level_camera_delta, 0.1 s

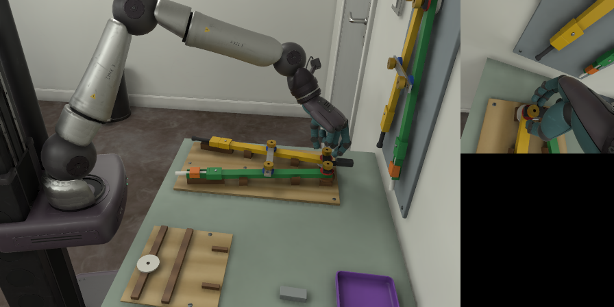R 234 523 834, -1 100 2, 84 2 -54, 35, tips 15 22 124, 24 72 125, 6 72 125, -10 40 66, -21 40 59. Base. Camera 593, 0 54 84, 100 1 0

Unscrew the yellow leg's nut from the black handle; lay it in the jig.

R499503503498568500494t500505500i500496500m500495500l500500500 B500500500
